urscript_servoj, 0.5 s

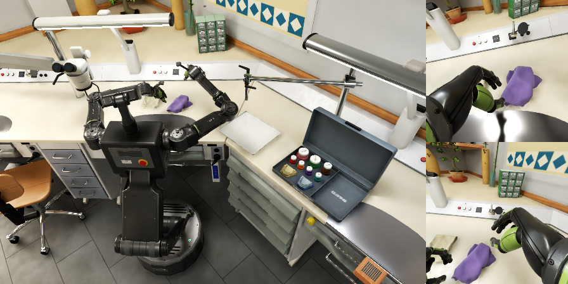R joints 91 52 -66 102 66 -63 73, 592 -173 248, 30 52 -80, 95 -22 21, 17, tips 14 31 124, 24 62 126, 6 63 126, -10 41 66, -22 39 59. L joints 92 23 -84 103 51 -80 105, 541 -19 111, 14 -38 -91, -96 -27 -3, 29, tips 15 -25 124, 23 -69 125, 6 -69 125, -10 -40 66, -22 -39 59. Torso joints 355. Base. Camera -938 -536 1235, 69 10 -71, 8 -99 -6
servoj([1.5946, 0.9055, -1.1459, 1.7767, 1.1447, -1.1048, 1.2802]) # right
rq_move(211) # right
set_thumb([0.014, 0.031, 0.124]) # right
set_index([0.024, 0.062, 0.126]) # right
set_middle([0.006, 0.063, 0.126]) # right
set_ring([-0.010, 0.041, 0.066]) # right
set_little([-0.022, 0.039, 0.059]) # right
servoj([1.5976, 0.4001, -1.4624, 1.7995, 0.8918, -1.3961, 1.8395]) # left
rq_move(179) # left
set_thumb([0.015, -0.025, 0.124]) # left
set_index([0.023, -0.069, 0.125]) # left
set_middle([0.006, -0.069, 0.125]) # left
set_ring([-0.010, -0.040, 0.066]) # left
set_little([-0.022, -0.039, 0.059]) # left
set_torso([0.355])
set_base([0.000, 0.000, 0.0000])

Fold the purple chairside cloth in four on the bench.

servoj([1.4655, 0.9595, -1.1153, 1.6542, 1.5224, -0.9489, 0.7460]) # right
rq_move(197) # right
set_thumb([0.015, 0.028, 0.124]) # right
set_index([0.024, 0.066, 0.125]) # right
set_middle([0.007, 0.066, 0.125]) # right
set_little([-0.021, 0.039, 0.059]) # right
servoj([1.6267, 0.2677, -1.5482, 1.6722, 0.9354, -1.4699, 1.6466]) # left
rq_move(177) # left
set_thumb([0.015, -0.024, 0.124]) # left
set_middle([0.006, -0.068, 0.124]) # left
set_ring([-0.010, -0.041, 0.066]) # left
set_little([-0.021, -0.039, 0.059]) # left
set_torso([0.354])
